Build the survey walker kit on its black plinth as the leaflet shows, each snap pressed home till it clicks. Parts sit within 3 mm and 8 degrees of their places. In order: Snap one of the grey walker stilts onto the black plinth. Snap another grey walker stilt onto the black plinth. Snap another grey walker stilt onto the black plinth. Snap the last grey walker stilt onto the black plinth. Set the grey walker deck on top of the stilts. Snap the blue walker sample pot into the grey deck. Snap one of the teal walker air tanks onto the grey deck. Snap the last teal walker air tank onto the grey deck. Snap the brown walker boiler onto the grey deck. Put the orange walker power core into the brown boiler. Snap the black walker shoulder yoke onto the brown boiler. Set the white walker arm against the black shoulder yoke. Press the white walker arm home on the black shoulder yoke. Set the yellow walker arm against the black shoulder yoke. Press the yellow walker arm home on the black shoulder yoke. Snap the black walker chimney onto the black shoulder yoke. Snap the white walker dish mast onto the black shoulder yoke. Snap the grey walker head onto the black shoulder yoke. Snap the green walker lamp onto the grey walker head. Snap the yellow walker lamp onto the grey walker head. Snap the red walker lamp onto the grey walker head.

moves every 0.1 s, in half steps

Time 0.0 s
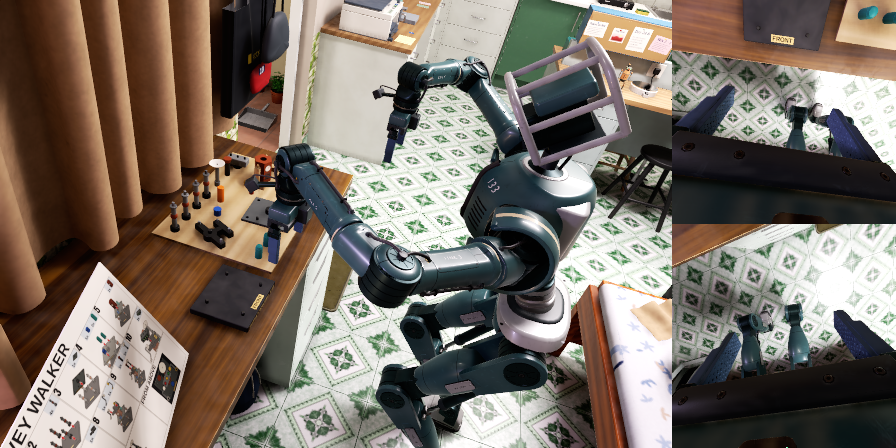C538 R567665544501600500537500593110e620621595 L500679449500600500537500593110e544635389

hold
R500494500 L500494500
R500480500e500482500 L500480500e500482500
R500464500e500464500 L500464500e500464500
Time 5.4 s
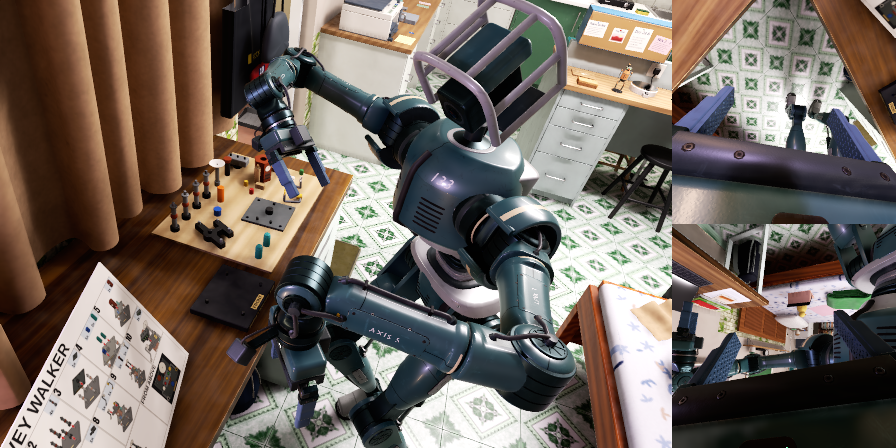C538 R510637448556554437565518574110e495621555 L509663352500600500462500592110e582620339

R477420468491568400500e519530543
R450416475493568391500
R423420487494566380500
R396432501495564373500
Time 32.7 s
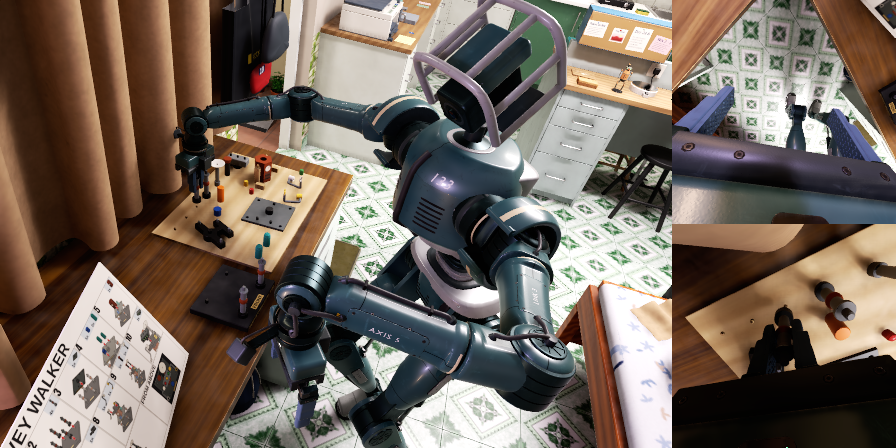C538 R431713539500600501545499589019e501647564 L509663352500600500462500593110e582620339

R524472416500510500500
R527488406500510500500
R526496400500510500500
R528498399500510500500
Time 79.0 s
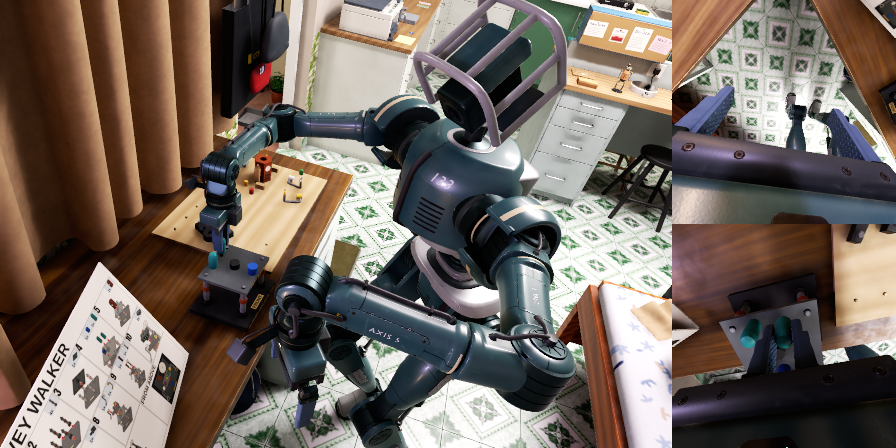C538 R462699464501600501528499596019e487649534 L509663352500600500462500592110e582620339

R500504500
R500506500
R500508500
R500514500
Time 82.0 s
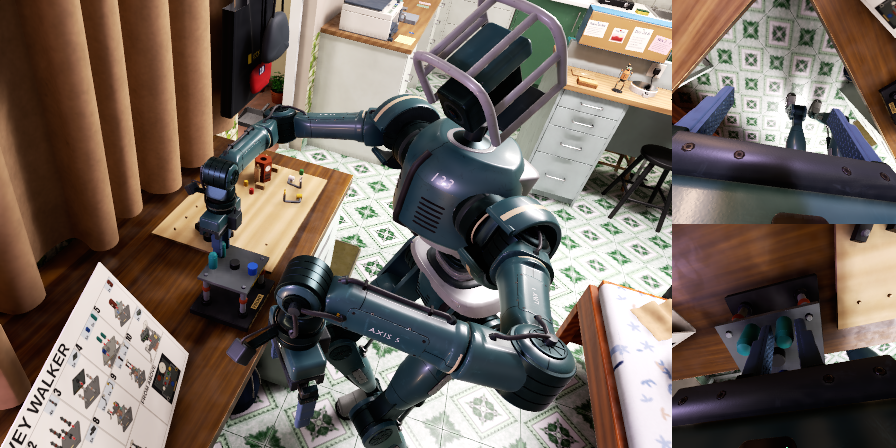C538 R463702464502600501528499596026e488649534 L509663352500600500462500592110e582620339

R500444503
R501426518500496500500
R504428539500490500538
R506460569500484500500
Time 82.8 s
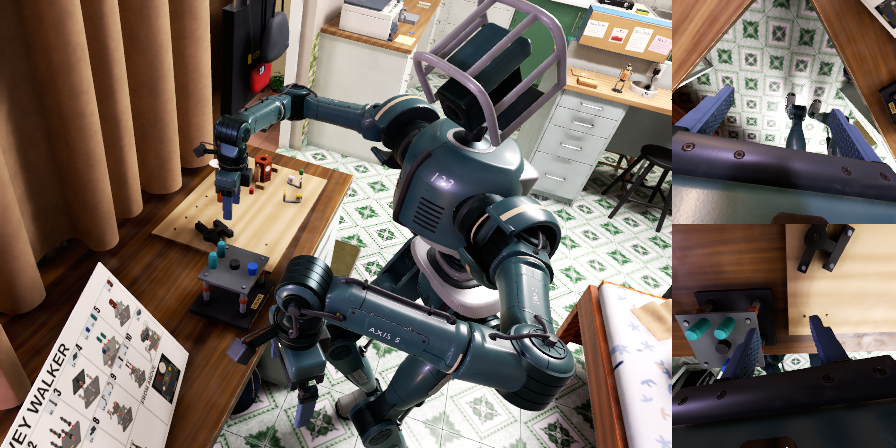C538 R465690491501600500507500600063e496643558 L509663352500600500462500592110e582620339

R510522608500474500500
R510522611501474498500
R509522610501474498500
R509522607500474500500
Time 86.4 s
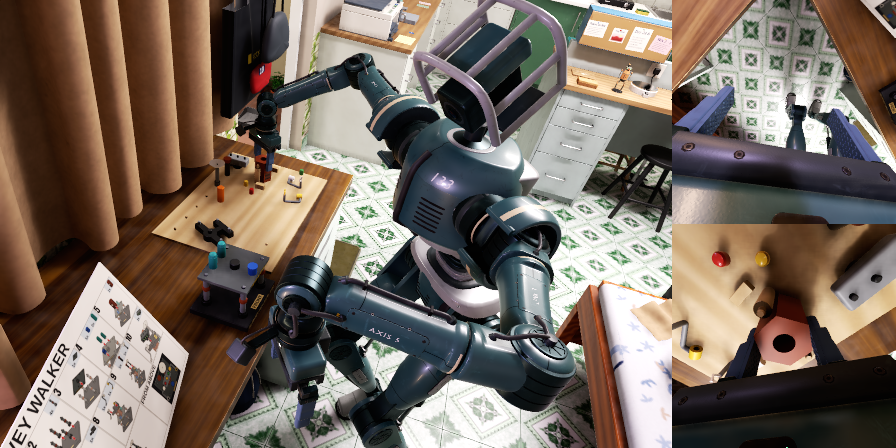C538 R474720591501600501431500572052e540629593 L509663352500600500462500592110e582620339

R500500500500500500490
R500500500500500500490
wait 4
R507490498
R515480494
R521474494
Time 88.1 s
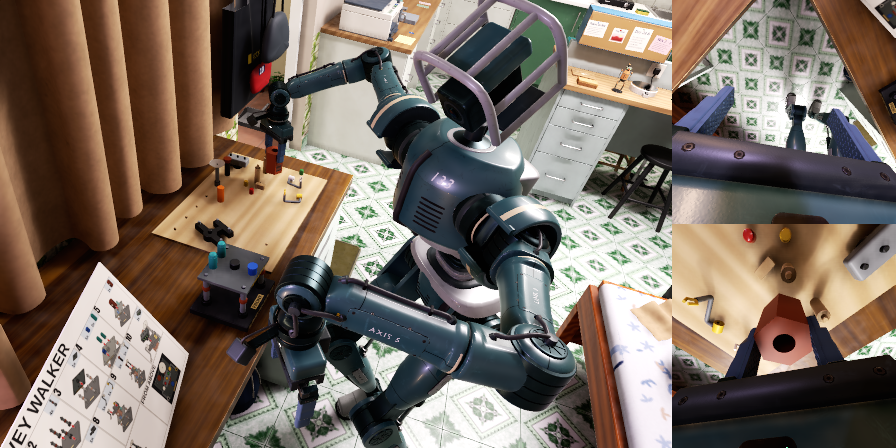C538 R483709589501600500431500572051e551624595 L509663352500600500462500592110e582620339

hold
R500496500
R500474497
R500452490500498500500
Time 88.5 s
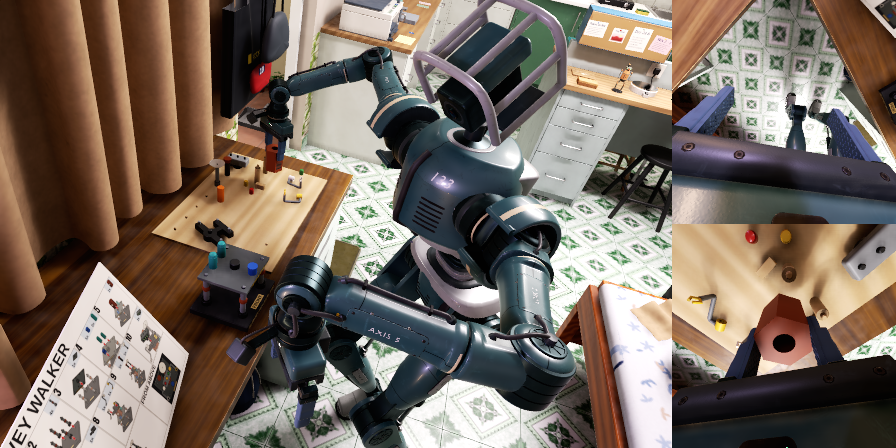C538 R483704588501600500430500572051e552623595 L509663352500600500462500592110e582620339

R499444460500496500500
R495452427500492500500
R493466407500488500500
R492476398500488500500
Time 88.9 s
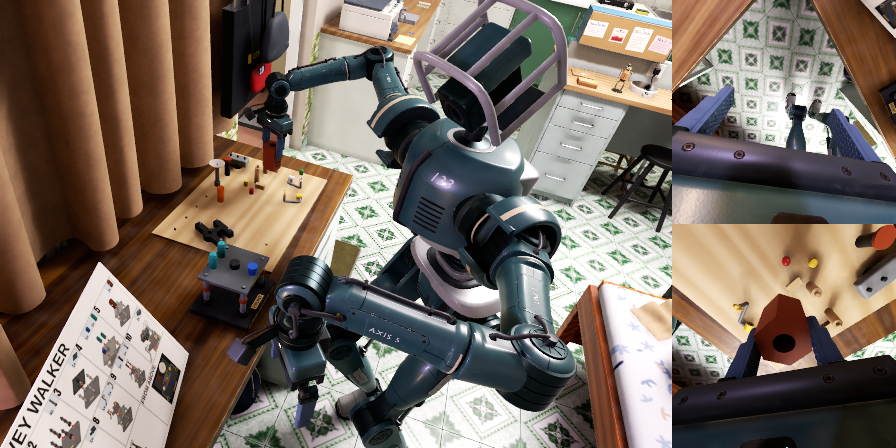C538 R481696572500600501426500567051e551623595 L509663351500600500462500592110e582620339

R492480396500488500500
R491482393500488500500
R491482393498488499500
R492482396498488499500
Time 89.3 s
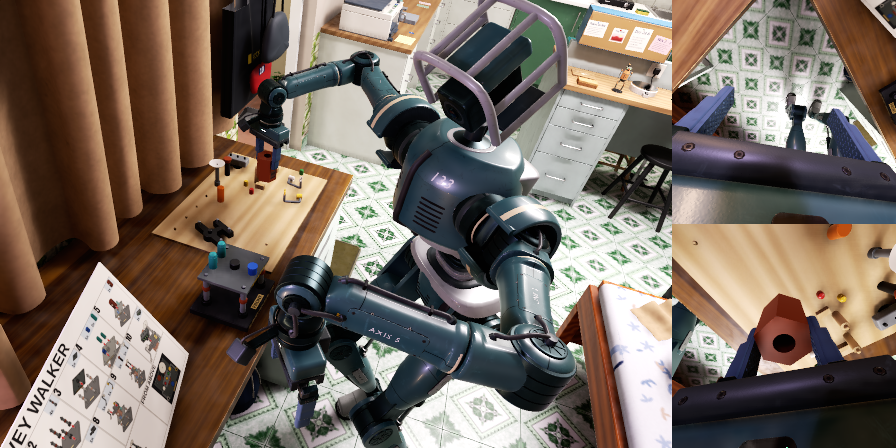C538 R479692549501600501420500560051e541627593 L509663352500600500462500592110e582620339

R492482396500488500500
R492482396500488500500
R492482396499488502500
R492482396499488502500
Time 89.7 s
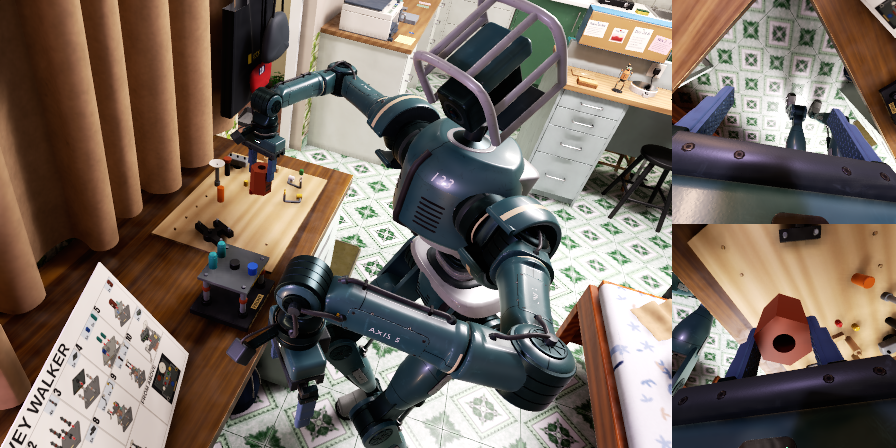C538 R478688527500600501415500553051e525635587 L509663352500600500462500592110e582620339

R492482396500488500500
R492482396498488499500e416526435
R492480396498488499500
R492480396500488500500
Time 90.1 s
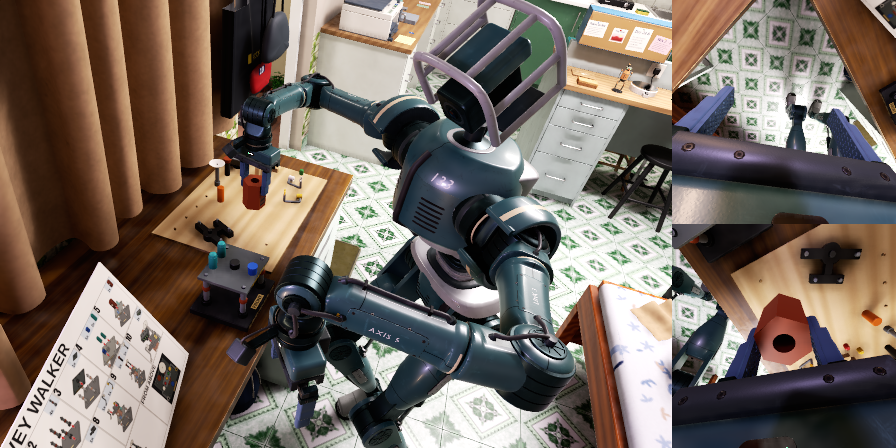C538 R476684504501600501411500545051e507641573 L509663352500600500462500592110e582620339

R492482396500488500500
R492482396499488502500
R491482393499488502500
R491482393500488500500e450482409
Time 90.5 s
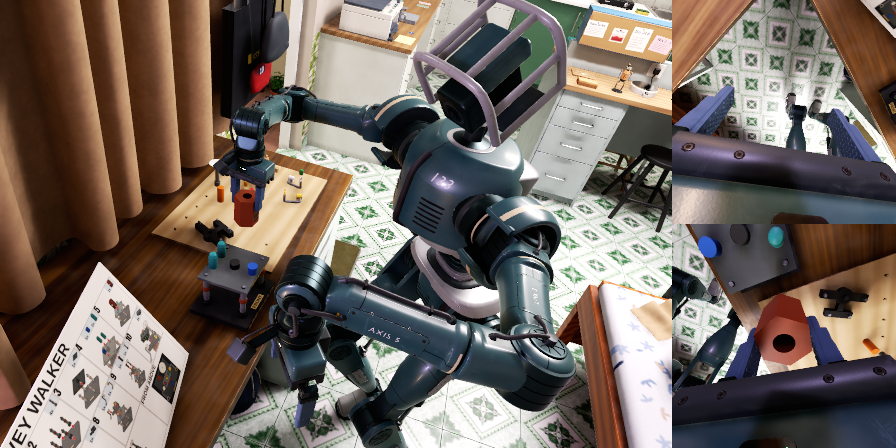C538 R474680481500600501407500537051e493644553 L509663352500600500462500592110e582620339

R492486396500488500500e459474408
R492494398497488500500e469488408
R493516410497490500500e478502418
R495538424499492502500
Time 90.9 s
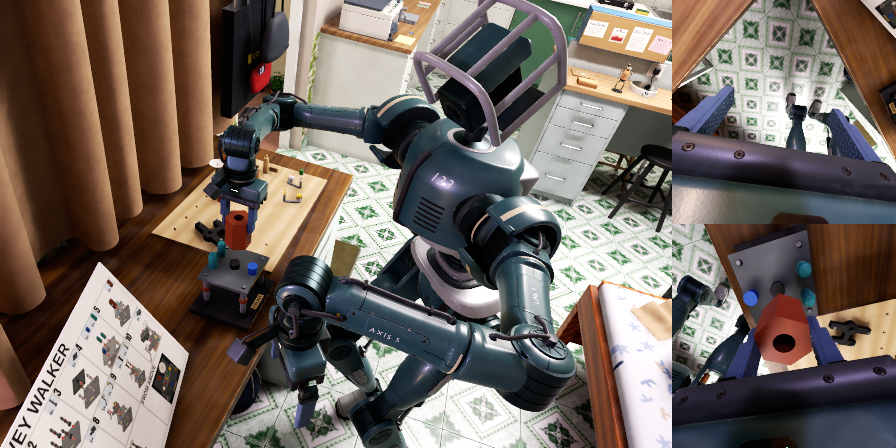C538 R472683458500600501404500528051e486642530 L509663351500600500462500592110e582621339

R496546453499494502500
R498542480
R498526496
hold
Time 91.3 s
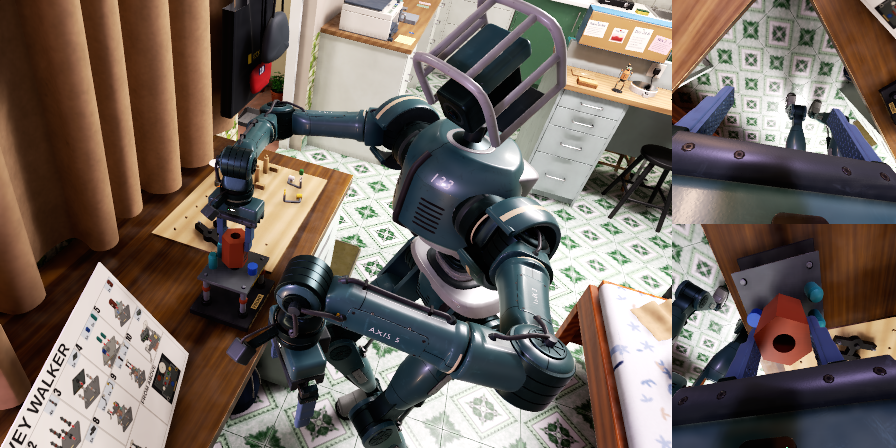C538 R472689456500600501404500527051e486645528 L509663352500600500462500592110e582620339

hold
hold
R500502503
hold
R499506502
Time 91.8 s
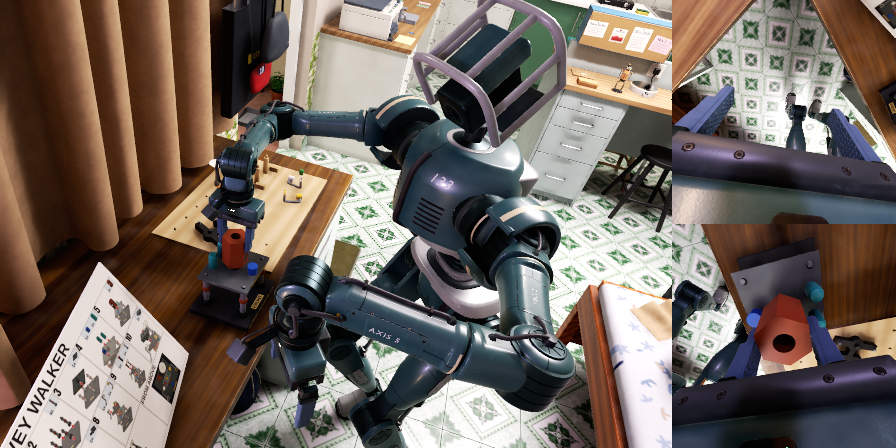C538 R472689456500600500404500527051e486645529 L509663352500600500462500592110e582620339

R499510502
R499522502
R500530500
R500522500
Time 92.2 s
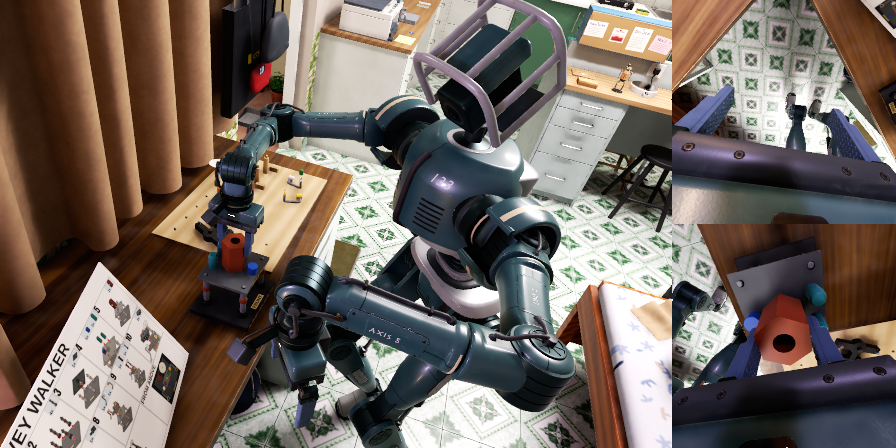C538 R472694456500600500404500527051e486647529 L509663352500600500462500592110e582620339

hold
hold
R500512500
R500518500
R500522500
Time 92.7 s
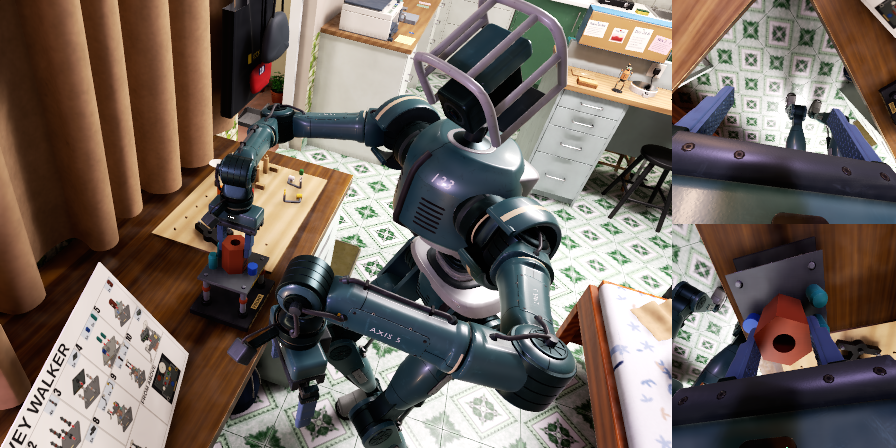C538 R472694456500600500404499527051e486647529 L509663352500600500462500592110e582620339

R500524500
R500516500
R500506503
R500498503
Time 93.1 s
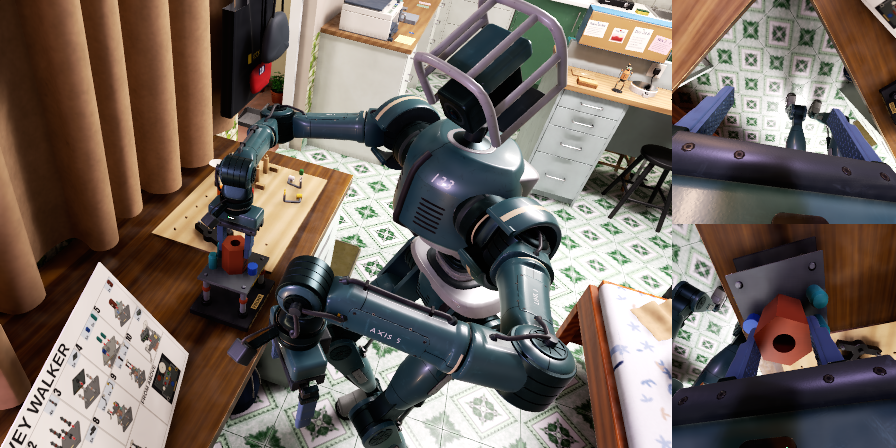C538 R472694456500600501404500527051e486647529 L509663352500600500462500592110e582621339

R502492501
R500490500
hold
hold
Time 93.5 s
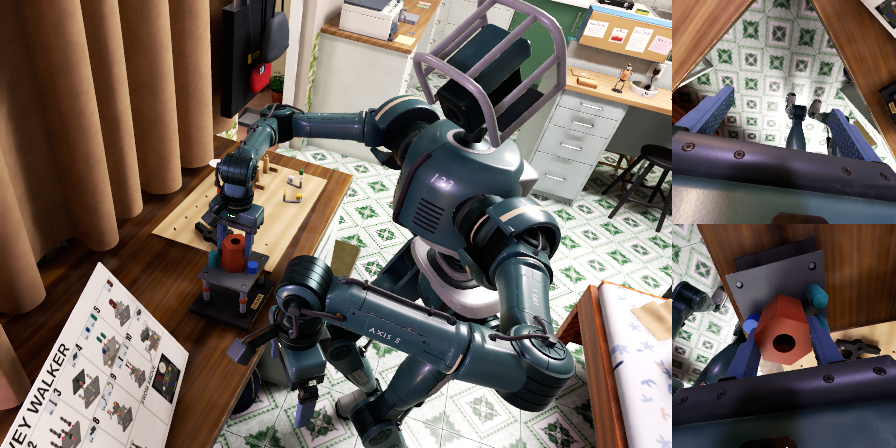C538 R472693456500600500404500527051e486647529 L509663351500600500462500592110e582620339

hold
R500502500
R500506500500500500510
R500506500500500500507
hold
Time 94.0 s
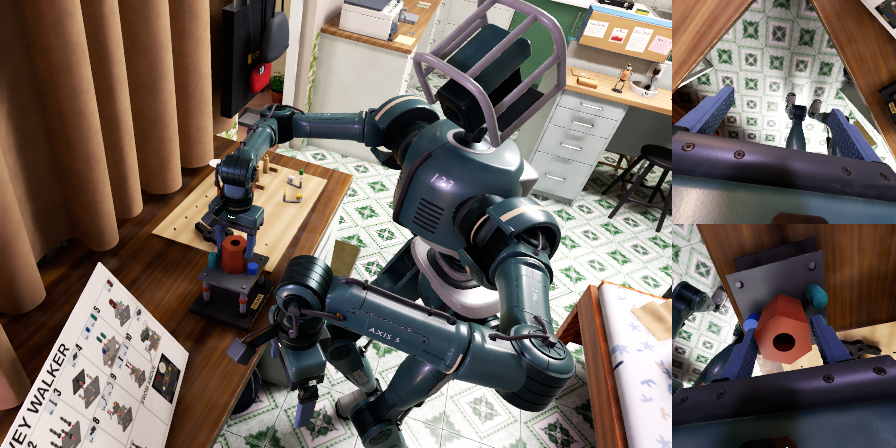C538 R472694456500600500404500527061e486647529 L509663352500600500462500592110e582620339

hold
hold
hold
R500476500
R500448503
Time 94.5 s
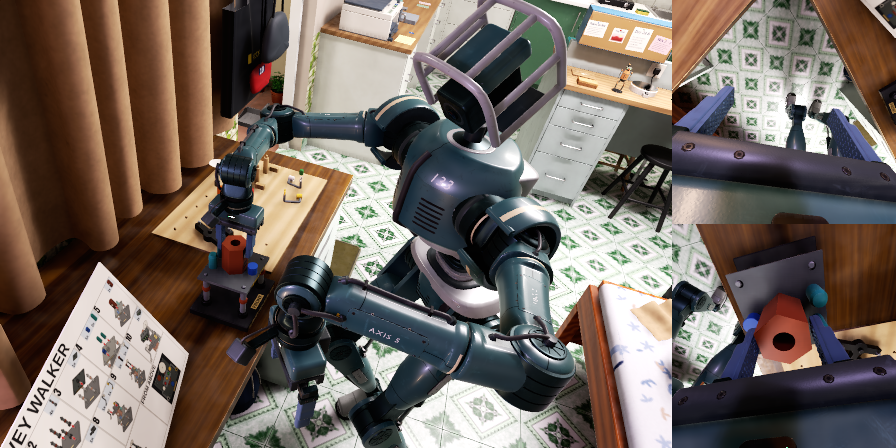C538 R472692456500600500404500527058e486647529 L509663352500600500462500592110e582620339

R499424507
R495418519501500498474e497452510
R487458548e505466542
R479506580e515492574
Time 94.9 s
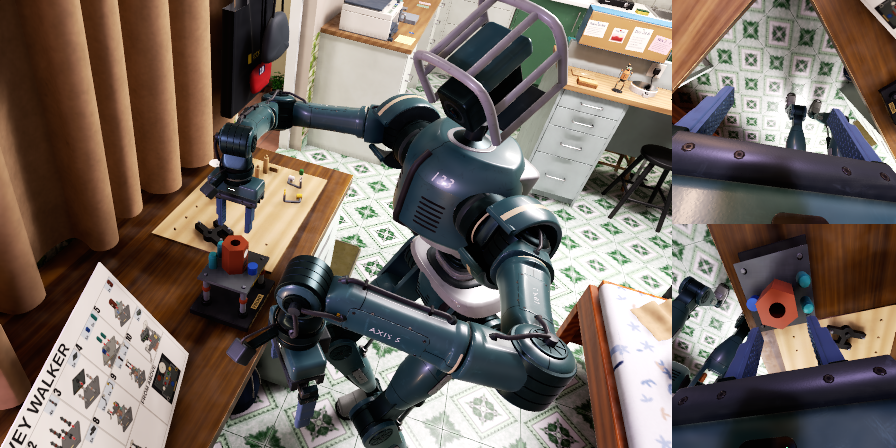C538 R470678461500600501404500527048e486639533 L509663351500600500462500592110e582620339

R476534596
R473538597
R476538594502500501500
R476538594
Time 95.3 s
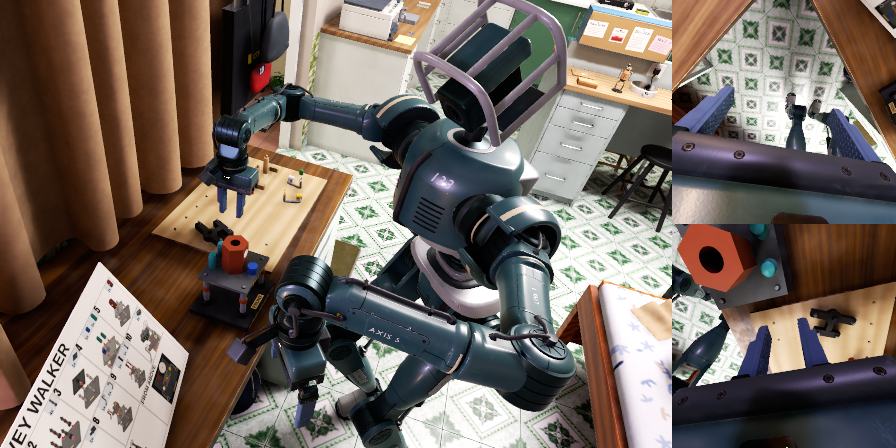C538 R465686482500600501404500527032e492642551 L509663352500600500462500592110e582620339

R476540594
R476540594
R476538594
R475538595
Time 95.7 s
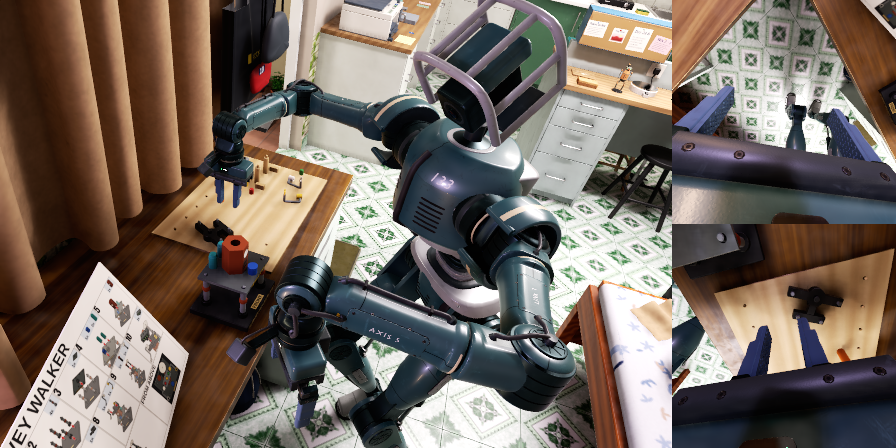C538 R460694502500600501404500527032e500643565 L509663352500600500462500592110e582620339

R473540594
R475540595
R476540594e534492535
R476538594e530492529
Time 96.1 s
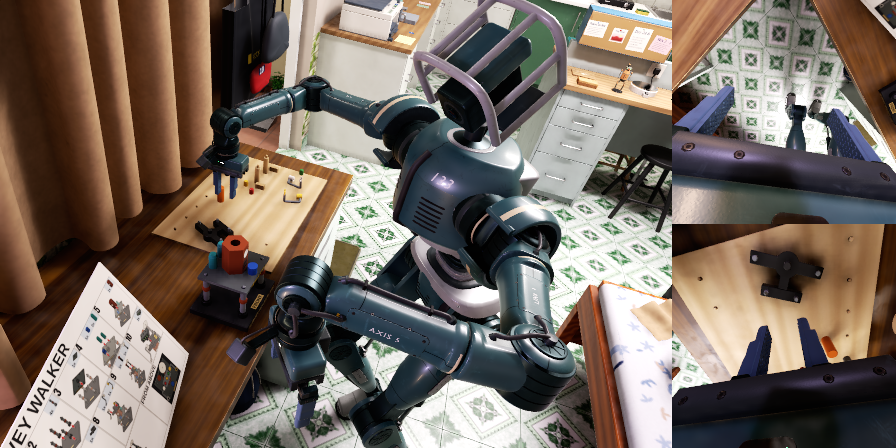C538 R454703523500600501404500527032e508643574 L509663352500600500462500593110e582620339

R476538594e524492524
R476538594e522498520
R475534588500500500500
R480534579
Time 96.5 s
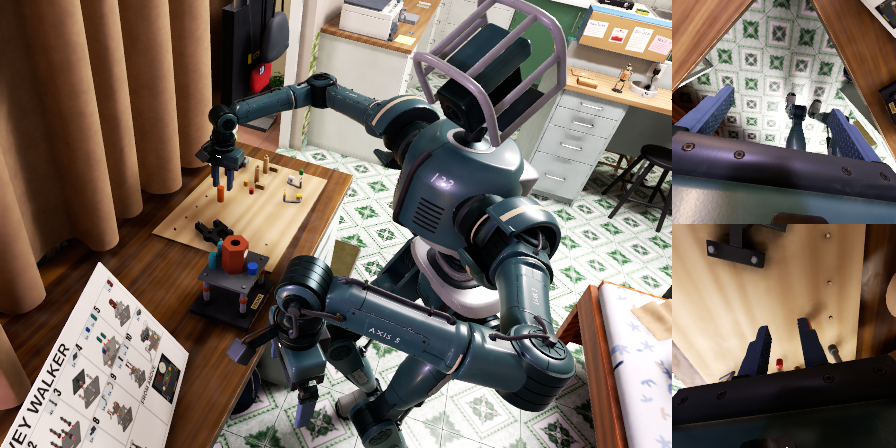C538 R449711543501600501404501527032e513642578 L509663352500600500462500592110e582620339

R484528561
R488520547
R494508523
hold
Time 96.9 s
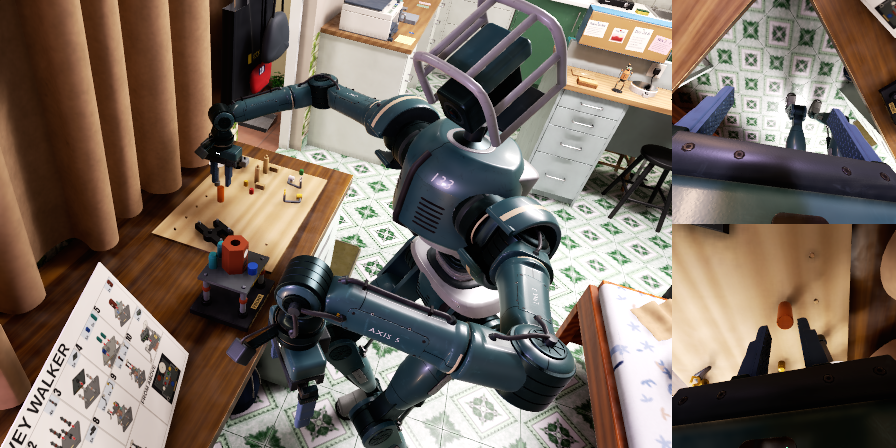C538 R447716553501600501404501527032e514643579 L509663352500600500462500592110e582620339

R500500500
hold
R500502500
R498514499
R495528496
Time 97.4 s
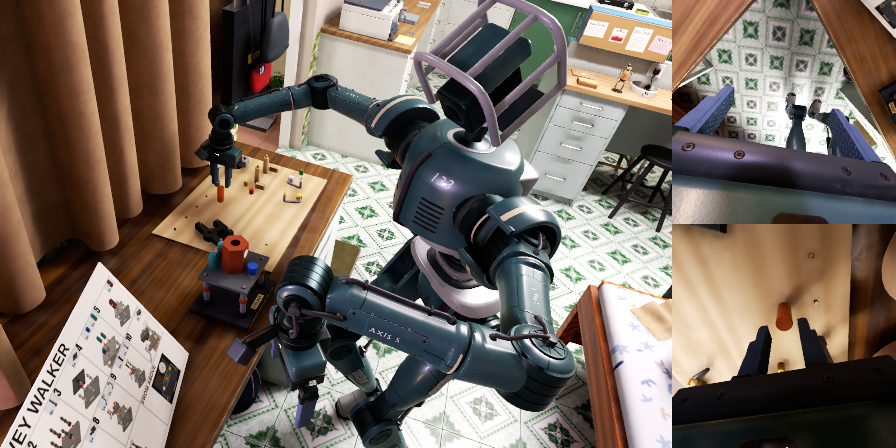C538 R446718553501600501404500527032e514643579 L509663352500600500462500592110e582620339

R497530497
R498522499
R500510500
hold
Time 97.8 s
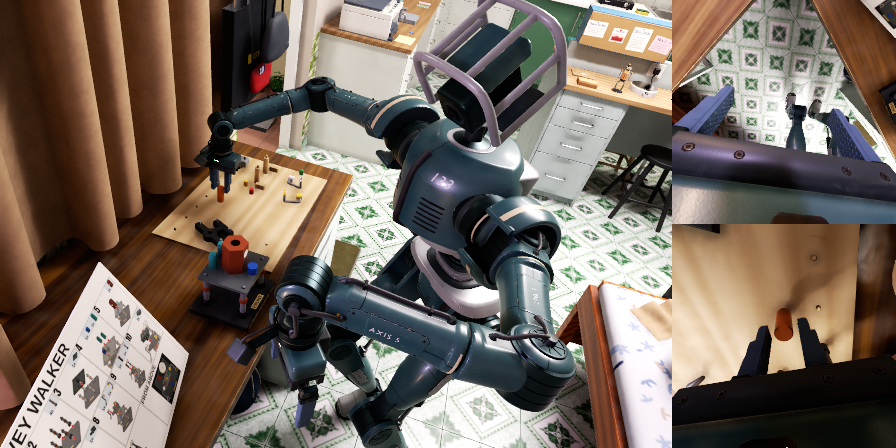C538 R446721553501600501404500527032e513645578 L509663352500600500462500592110e582620339

R500500500
R500500500499498502468
hold
R500500500500500500500
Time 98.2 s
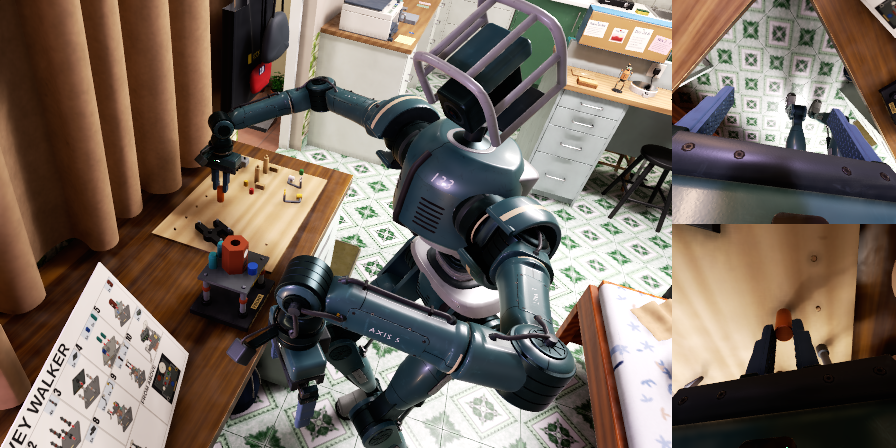C538 R446722553500600501403500526020e513645578 L509663352500600500462500592110e582620339

hold
hold
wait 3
R504480485
R508460468
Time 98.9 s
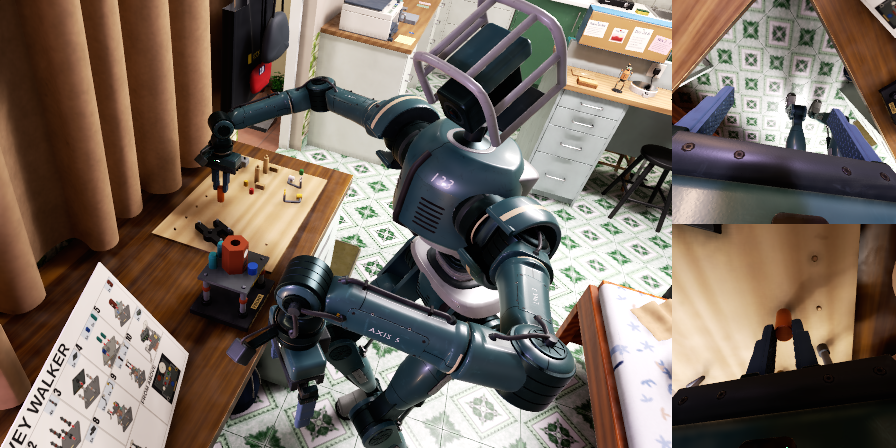C538 R446720552500600501404500526020e513644578 L509663352500600500462500592110e582620339

R515448443
R523450421
R524450409
R526448408
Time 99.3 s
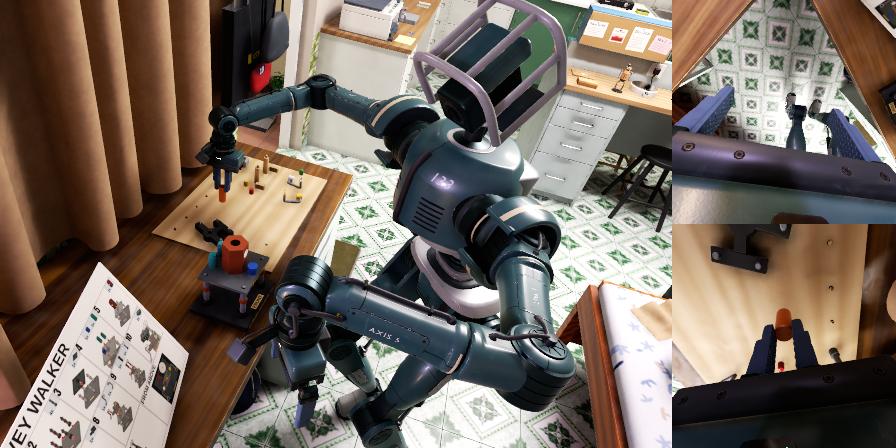C538 R450709536500600501404500527020e512643577 L509663352500600500462500592110e582620339

R526448408e475490480
R526448408e470490473
R524448406
R526450408
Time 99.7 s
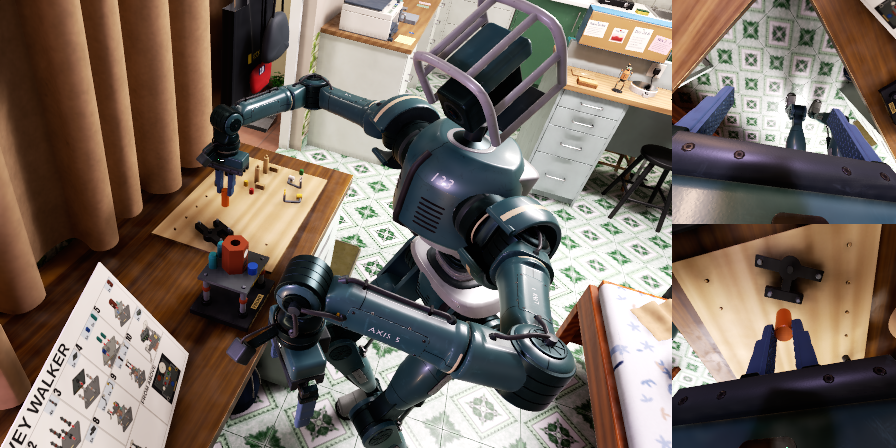C538 R456698516500600501404500527020e506641572 L509663352500600500462500593110e582620339

R526450408
R524448406
R524450409
R526450408
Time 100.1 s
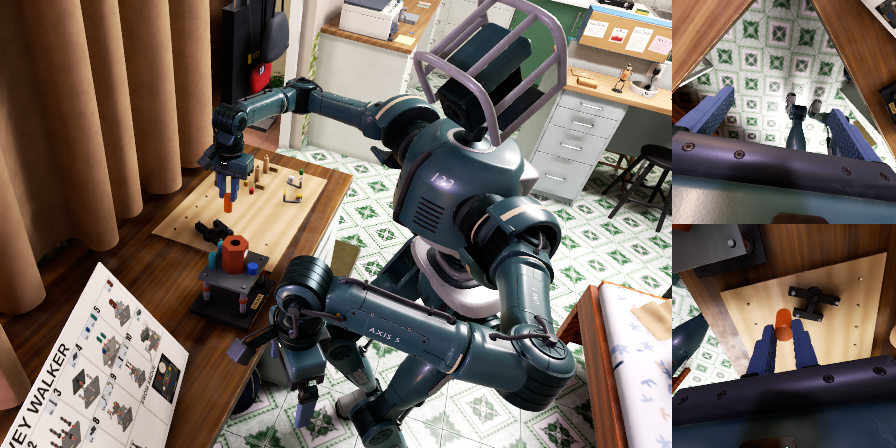C538 R461687496500600501404500527020e497641561 L509663352500600500462500592110e582620339

R527448406500498500500
R526450408e462482426
R524454406e466476424
R525460405e470462422
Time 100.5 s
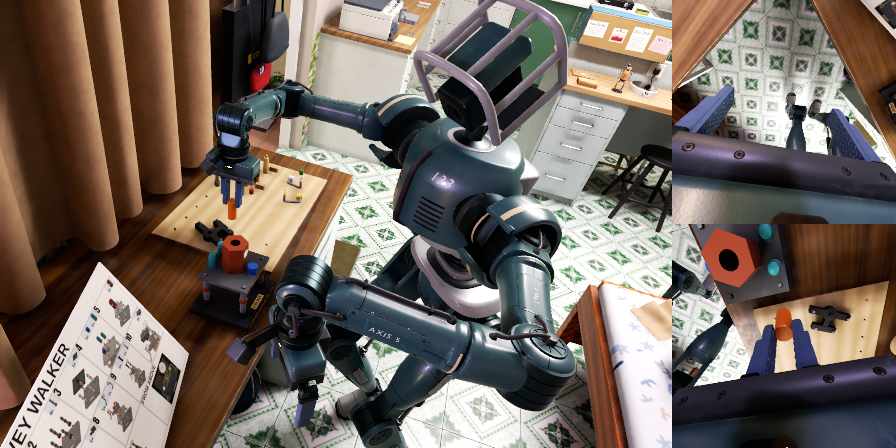C538 R467676476500600501403500526020e489637545 L509663352500600500462500592110e582620339

R525474405e474466420
R523488414e483484422
R517512437e488502444
R509526463e495508471
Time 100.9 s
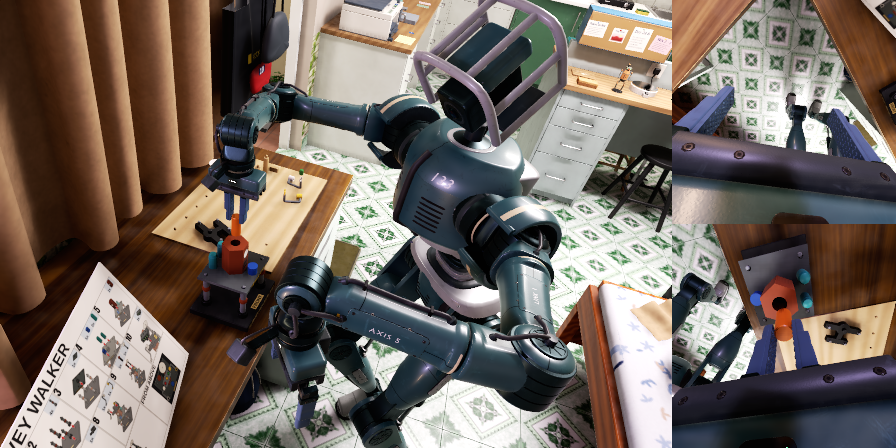C538 R472673458500600502403499526020e485633529 L509663351500600500462500592110e582620339

R504520485
hold
hold
R499500502
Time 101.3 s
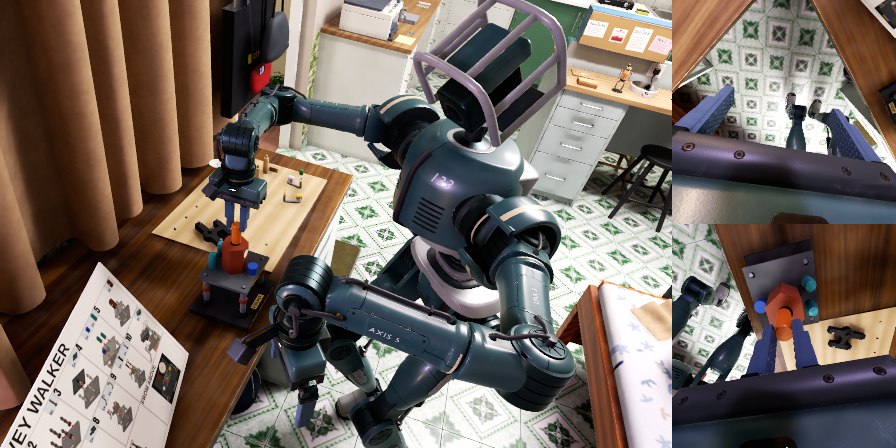C538 R472676456500600501403500526020e485634528 L509663352500600500462500592110e582620339

R496502502
R496504502
R499508502
R500514500
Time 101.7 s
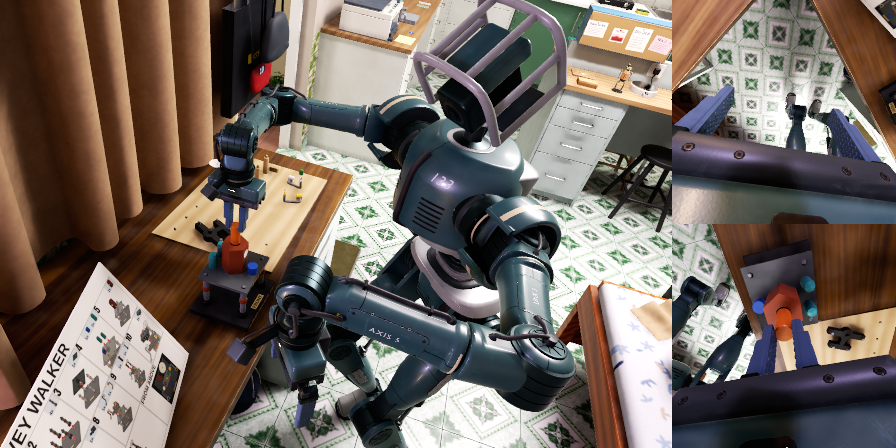C538 R472677456500600501403500526020e485635528 L509663352500600500462500592110e582620339

R500516500
R500510500
hold
hold
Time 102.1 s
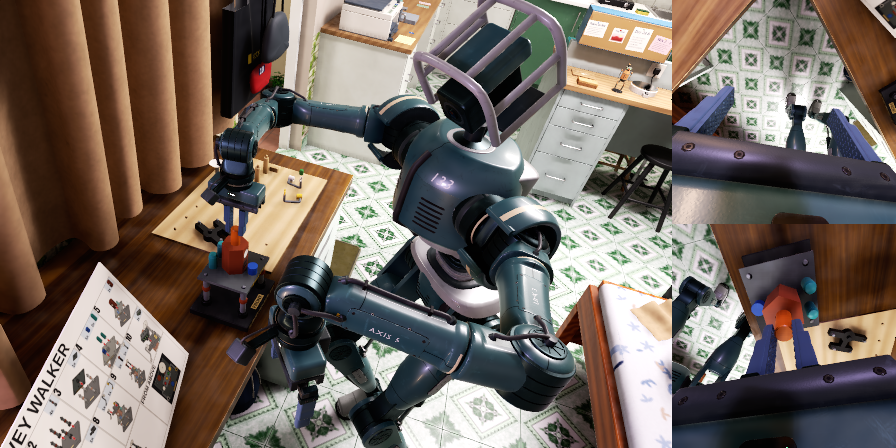C538 R472679456500600501403500526020e485636528 L509663352500600500462500592110e582620339

R500514500
R500528500
R500532500
R500528500
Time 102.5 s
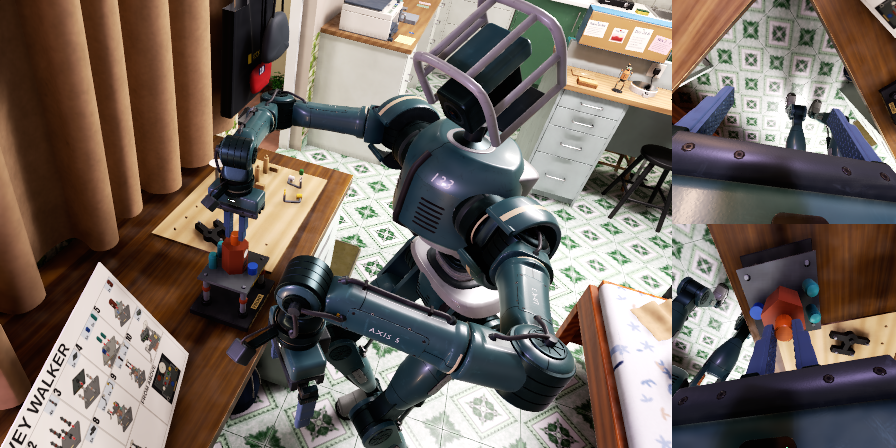C538 R472684456500600501403500526020e485638529 L509663352500600500462500592110e582620339

R500518500
R500510500
hold
hold
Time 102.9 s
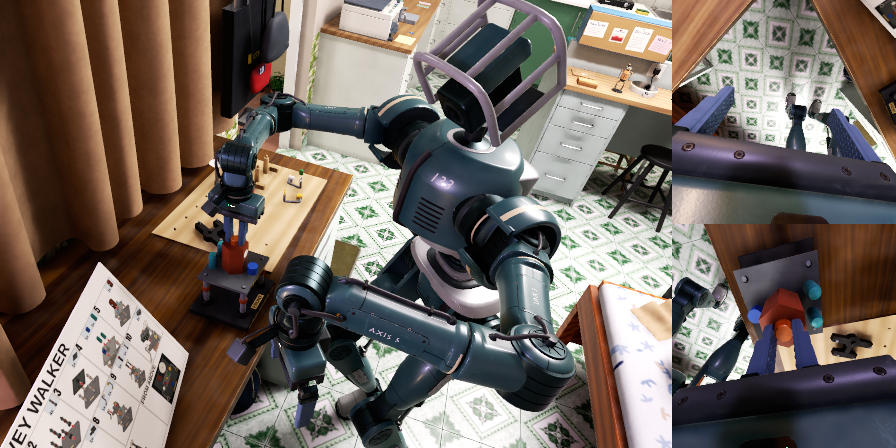C538 R472686456500600501403500526020e485639529 L509663352500600500462500592110e582620339

hold
R500500500498500499510
R500500500498500499507
hold
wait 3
